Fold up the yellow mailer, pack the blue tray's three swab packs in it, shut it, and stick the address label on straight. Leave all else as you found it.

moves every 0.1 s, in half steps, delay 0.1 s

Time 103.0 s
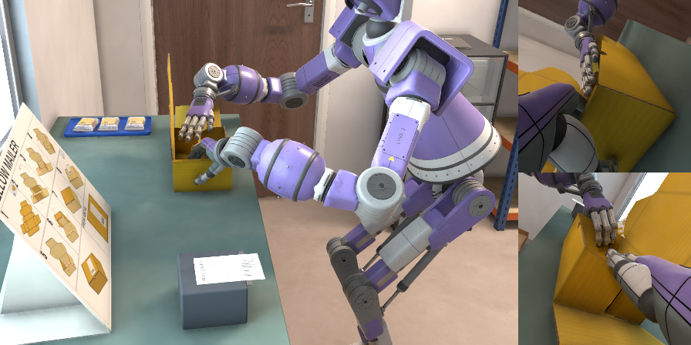C526 R465659627502593465479466408027t550606574i526643597m504653602r482647596e529640697 L467652565443580518513530405026t513470623i521429624m504429624r487427622e562634510

hold
Rt499498503 Li500502500
Lm500502499
Rr498493507
Rt499499503
Rr498493506 L496494499m500502500
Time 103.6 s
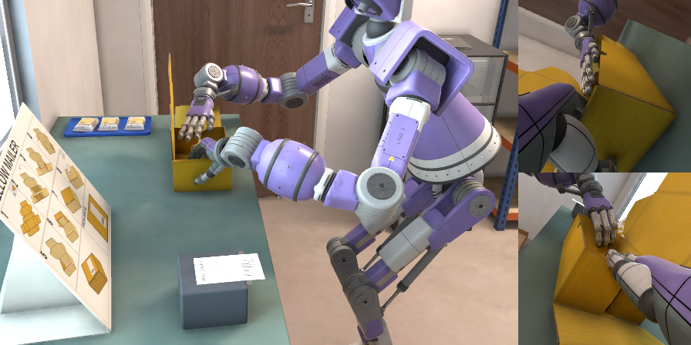C526 R465659627502593465479466408028t549606574i526643597m504653602r482646596e529640697 L467652565443580518513530405025t513470623i521429624m504430624r487427622e562634510

Rt498499503r498493506 L497490500t502502502i500497501m500499501r500505500
Rt498498504r499492507 L499492499t502501502m500498501r500506500
Rt499498504r499494506 L499500499t501499501i500497501r500506500
Rt500497504r499496505 Lt500496500
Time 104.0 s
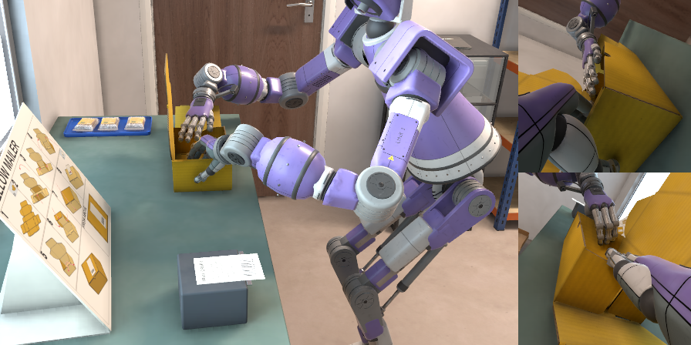C526 R465659627503594465479466408027t551606573i526643597m504653602r482641600e529640697 L467651565443580518513530405029t515472624i521427625m504429625r487431622e562634510

Lt500496500r500501499
Lt500499500
Rt499498504 Lt501493498i500505499m501503499r500502499
Rt500498504r499496505 Lt502482493i500512497m501506498r501504499
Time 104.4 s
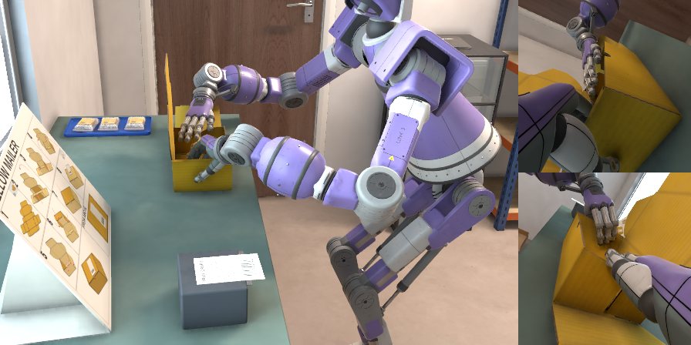C526 R464659627503594465479466408028t551605574i526643597m504653602r482642600e529640697 L467651565443580518513530405027t515469625i521426626m504428625r487431622e562634510

Lt503472488i499517496m500509497r501505499
Rt499498504r499496505 Lr501506498
Rt499498503r499497504 Lt504477490i500509498m500506499r500506498
Rr499497503 Li500510498
